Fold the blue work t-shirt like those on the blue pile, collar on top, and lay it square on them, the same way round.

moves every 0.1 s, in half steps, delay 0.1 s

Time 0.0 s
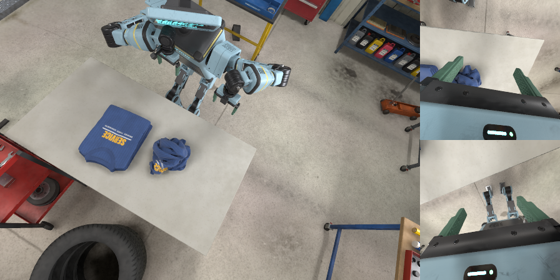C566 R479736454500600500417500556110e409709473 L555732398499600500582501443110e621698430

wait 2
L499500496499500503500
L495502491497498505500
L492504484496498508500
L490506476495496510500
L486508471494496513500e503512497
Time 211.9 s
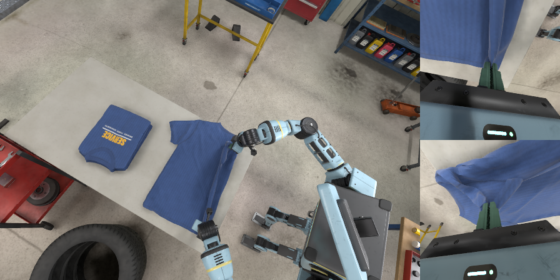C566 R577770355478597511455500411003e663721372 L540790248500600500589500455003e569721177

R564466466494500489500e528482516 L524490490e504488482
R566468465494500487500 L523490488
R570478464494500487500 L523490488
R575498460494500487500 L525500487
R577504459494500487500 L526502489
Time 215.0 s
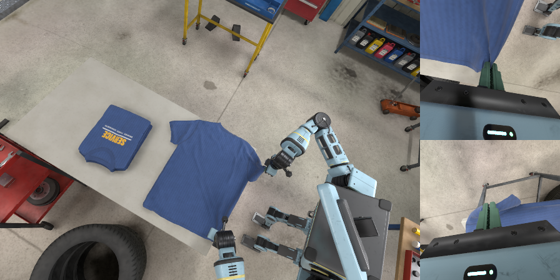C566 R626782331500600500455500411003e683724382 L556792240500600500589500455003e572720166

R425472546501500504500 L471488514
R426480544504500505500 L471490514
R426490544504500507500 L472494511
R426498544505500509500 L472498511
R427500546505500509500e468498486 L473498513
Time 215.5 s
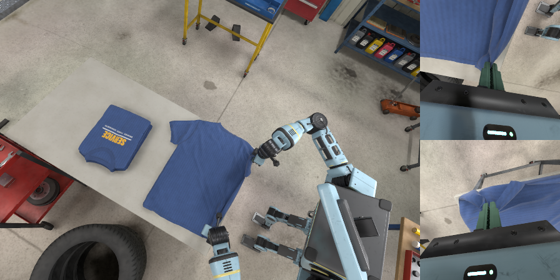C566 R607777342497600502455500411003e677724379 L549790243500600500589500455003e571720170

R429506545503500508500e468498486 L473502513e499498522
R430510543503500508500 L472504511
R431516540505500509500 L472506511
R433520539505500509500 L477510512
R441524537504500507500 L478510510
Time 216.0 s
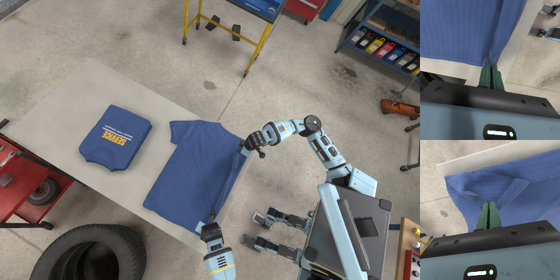C566 R588779354490599505455500411003e667724375 L542790247500600500589500455003e570720176

R448530532503502508500 L480514509
R449534530 L482516508501500502500
R453536529504500505500 L482516508
R461542522 L485520507
R472550518503500503500 L489522506
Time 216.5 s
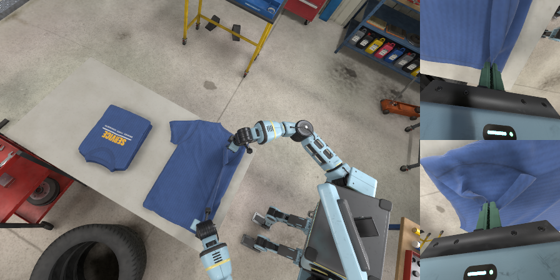C566 R574787363485599508454500411003e658729369 L537794250500600500589500455003e569723180

R477552514501500504500 L491524503
R479550513501500504500 L492524503
R488530508 L496516501
R496510501
hold
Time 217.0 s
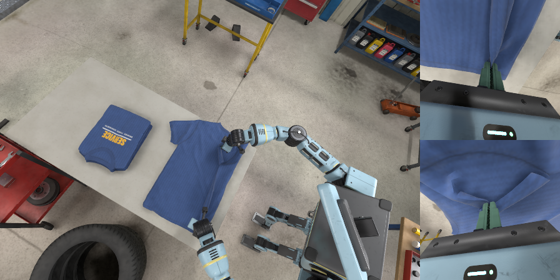C566 R567799366483598509455500411003e654736365 L534800251500600500589500455003e568726183

R500500500
hold
hold
R492502503501500502500 L496500501
R485502505501500504500 L494502502
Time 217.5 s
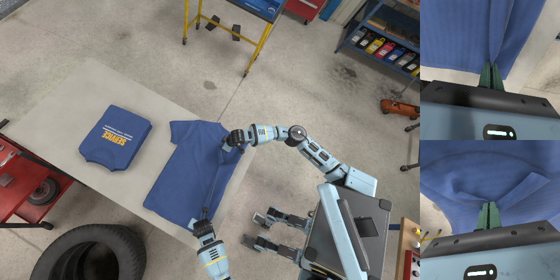C566 R567799366483598509455500411003e654736365 L534800251500600500589500455003e568726183

R481504506501500504500 L495502504
R481504506502500506500 L495502504
R481504506504500505500 L496502501
R481502506503500503500 L496502501
L496502501
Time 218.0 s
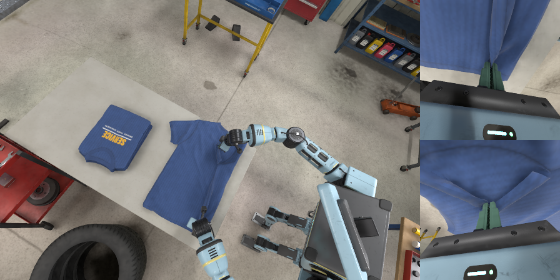C566 R562799368479597511455500411003e650737362 L533800251500600500589500455003e568727184

R496500501501500502500
hold
hold
hold
R498500501500500500510 L496498501500500500510
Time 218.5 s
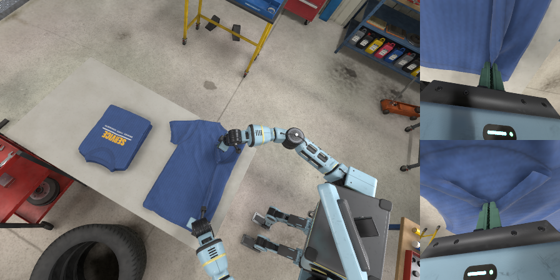C566 R561799368478597511455500411003e650737362 L533800252500600500589500455003e568727185

R498498501500500500517 L494498502500500500519
R498498501 L493498504
R494496502501500502504 L491498505500500500504
R487490506504500507500 L482494510
R478484510508500516503 L471490514500500500504
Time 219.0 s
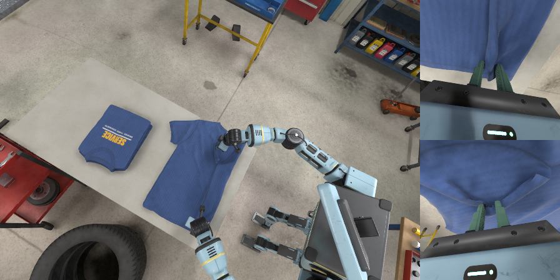C566 R560799369477597512455500411023e650737361 L531800253500600500589500455027e568727186

R472480511509500520500 L466486518
R475476513510500518504 L468482517
R492458503 L472462516503500508500
R512438492500500500504 L475440513508500516505
R523426486497500497500 L479426513510500522500
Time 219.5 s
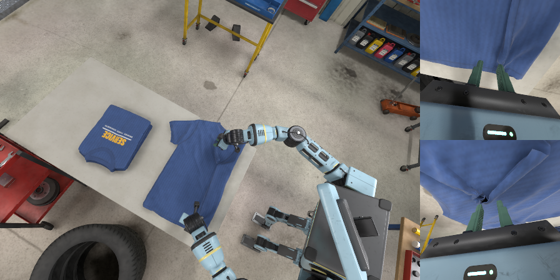C566 R556791370465592518455500411034e652734363 L522793257497600502589504455036e568726193

R525428485496500495504e513458513 L481428513511500521500e501458478
R523428488496500495500e512456511 L479428513511500520500
R520432489498500494500e510458505 L479432511508500518500
R513458494e503474501 L487456506506500511500
Re500494500 L495486504503500503503
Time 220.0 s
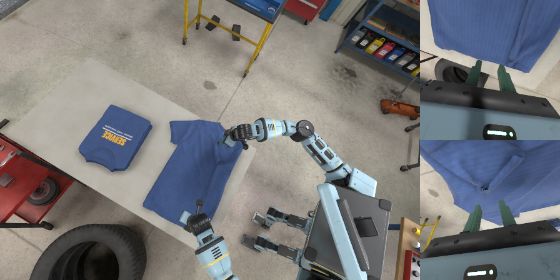C566 R562772367469594516455500411038e656723367 L517774260478597511586524456036e569716188

R502504499 L498502501500500500500
hold
hold
hold
R508524493500500500497
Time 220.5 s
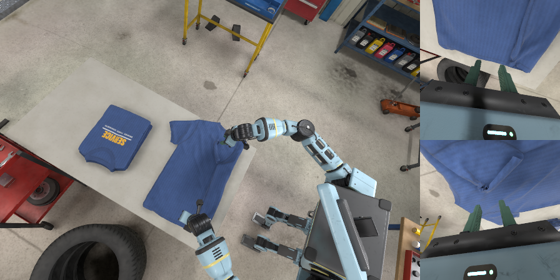C566 R562771367469594516455500411038e656722367 L517774260478597511586525456039e569715188

R516552486501500502496
R520564485
R520560483501500502500
R521560480501500502500
R520562483501500502500
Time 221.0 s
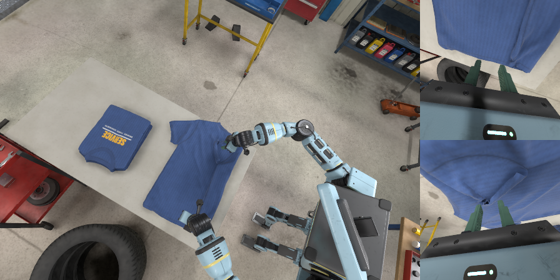C566 R567785363468593517455500411034e660728370 L517774260478597511586525456039e569715188

R510554492501500504500
R498546501
R492542503501500502500
R489540504501500504497
R480526509504500505500
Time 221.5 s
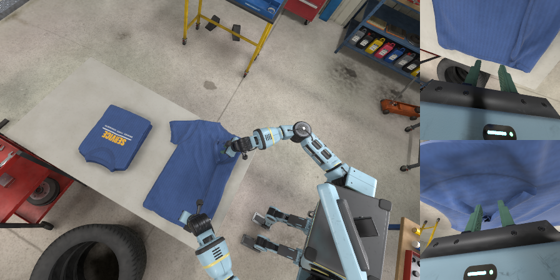C566 R568798362466592517455500411033e661734371 L517774260478597511586525456039e569715188

R468508517504500507500
R463500521503500508500
R462500519503500508500
R462500519505500509500
R462498519505500509500
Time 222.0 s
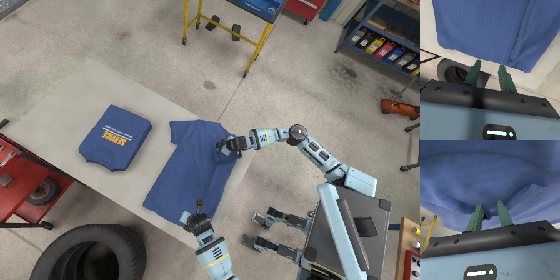C566 R559801366460589520455500411031e657738367 L517774260478597511586525456039e569715188

R465496520505500509500
R465496516505500509500
R468496517505500509500
R469498515504500507500
R470498517503500508500
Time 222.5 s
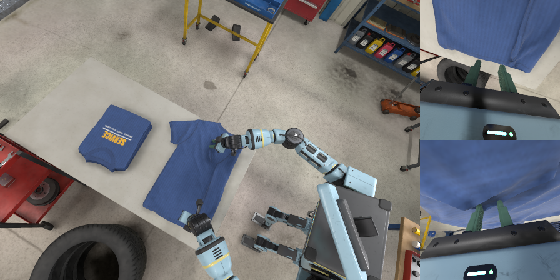C566 R550799371453585524455500411031e652739363 L517774260478597511586525456039e569715188

R471492514503500508503
R485466511504500505500
R497440503e505464509
R505426503501500502500e510456516
R506428498498500501504
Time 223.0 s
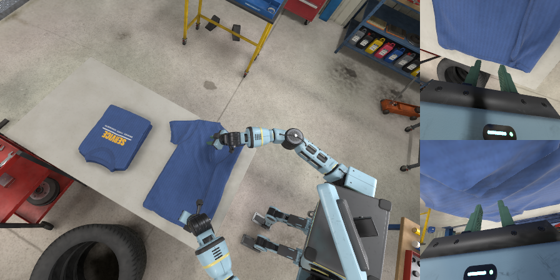C566 R545791374450583526455500411034e649737361 L517774260478597511586525456039e569715188

R506428500
R504432501500500500500
R502458499
R500486500
hold
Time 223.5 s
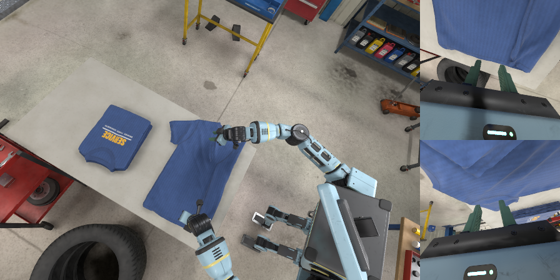C566 R547776374450582526455500411038e652728363 L517774260478597511586525456039e569715188

hold
B501500500
B507501500
B519502501
B534503501
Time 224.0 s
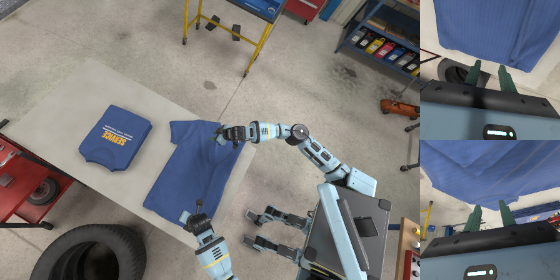C566 R545775374449582526455500411038e650728363 L516773261478597511586525456039e568715188

B546504501
B555505502
B560505502
B562505502
R500500500 B560505502
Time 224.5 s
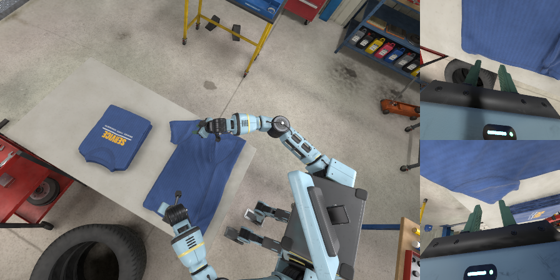C566 R519776384449582525455500411038e627728372 L490774270478597511587525456039e546715197

B554505502
B545504501
B535503501
B522502501
hold
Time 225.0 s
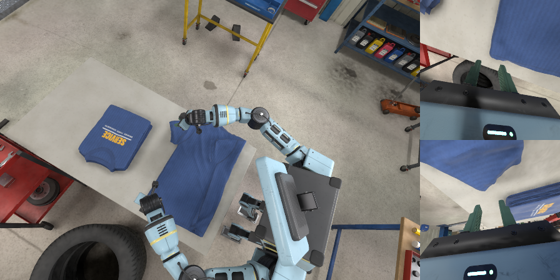C566 R494776392449583525456500410038e601728382 L466774279478597511587524457039e521715206

hold
hold
hold
hold
hold
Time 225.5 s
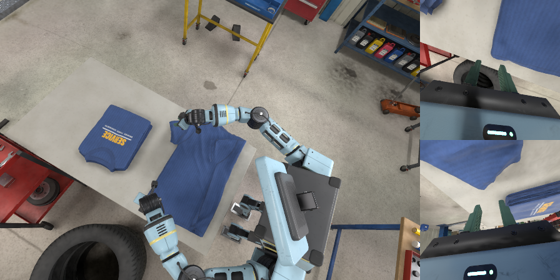C566 R494776392449582525456500410038e599728383 L466774279478597511587525457039e519715207

hold
hold
hold
hold
R502500499 L502500499
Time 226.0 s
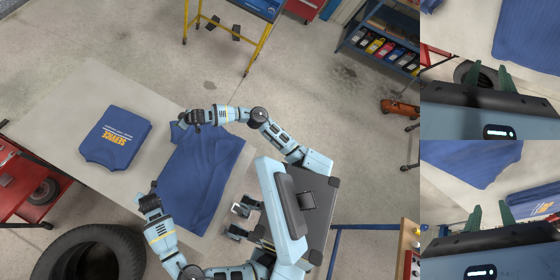C566 R494776392449582525456500410038e599728383 L466774279478597511587525457039e519715207

R504500499 L504500499 B502500500
R508500497 L508500497 B504501500
R509500497 L509500497 B505501500
R511500496 L513502496 B507501500
R516498492 L516500492 B509501499
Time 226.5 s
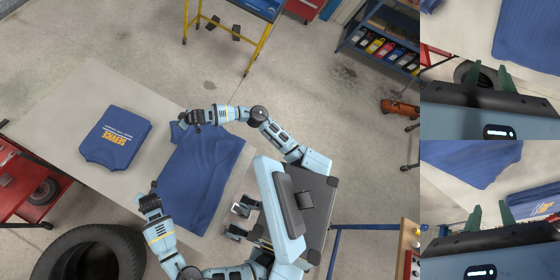C566 R494775392449582525456500410038e599728386 L466774279478597511587525457039e517715205

R519500494 L521500493 B510501499
R521502493 L521500493 B511502500
R522500490 L525500492 B513502500
R524500490 L526500489 B514502499
R526502489 L528500489 B515502499
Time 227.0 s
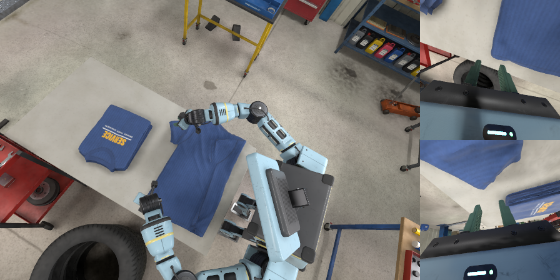C566 R494775392449582525456500410038e598727391 L466774279478597511587525457039e513714203

R528502490 L530500490 B516502499
R530500488 L530500490 B516503500
R529500486 L530502488 B516503500
R529500486500498500500 L531500485 B516502499
R530498488 L532500487 B516502499
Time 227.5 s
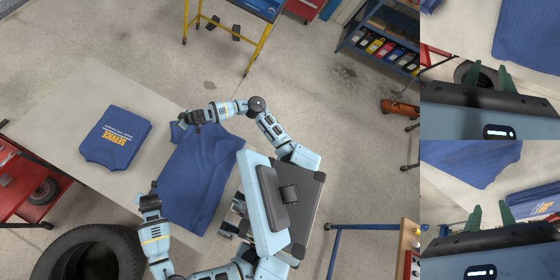C566 R494776392449582525456500410038e597727398 L466774278478597511587525457039e506714200

R529500492 L531500492499498498500 B516502499
R528500489 L528500490 B515502500
R525500487 L528500489e506494481 B514502500
R524500490e516492509 L527500491e505490484 B514503499
R523500492 L525498492 B513502499
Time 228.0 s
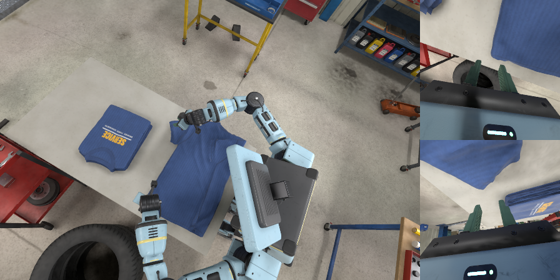C566 R494776392449582525456500410038e595726404 L466774278478597511587524457039e499713198

R518500492 L520500491500500500500 B511502499
R519502494 L518502492 B510501500
R517498494 L517500494 B508501500
R513498494 L513498496 B507501500
R509500497 L509500497 B505501500
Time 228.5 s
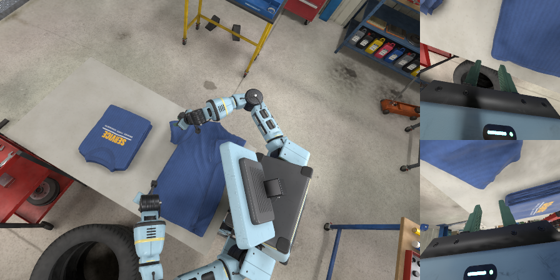C566 R494776392449582525456500410038e593725408 L466774278478597511587525457039e494712197

L506500498
R502500499 B501500500
hold
hold
hold
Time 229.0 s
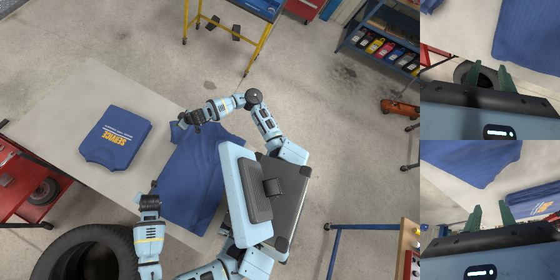C566 R494775392449582525456500410038e593725409 L466774278478597511587525457039e493712197

hold
hold
R497506503502488493500 L499506503499500498500
R494512506506476487500 L498514507499500496500
R492516509508470485500 L497518509498500494500
R494516508508470485503 L496518508496500495500
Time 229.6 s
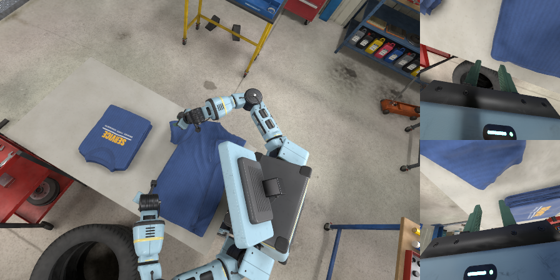C566 R493777393451584522464503407038e592725408 L466775279479597510587523457039e493713198

R494514506508470485500 L498516507496500495500
R494514506507470483500 L498516507498502494500
R494514508507470483500 L498516507498502494500
R494514508508472485500 L497518509499500496500
R494514508506472485500 L497516509499500496500
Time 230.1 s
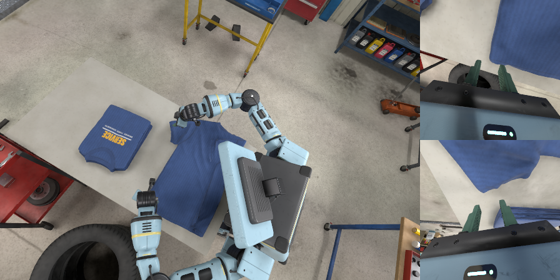C566 R491781395460590515495514401041e587726406 L465780281485599508588517456039e491715203

R494514508506470485500 L498516507496500495500
R494514508508470485500 L498516507496500495500
R494514508508472485500 L498518507498500494500
R494514508508472485500 L496516508499500496500
R494512508508470485503 L496516508499502496500
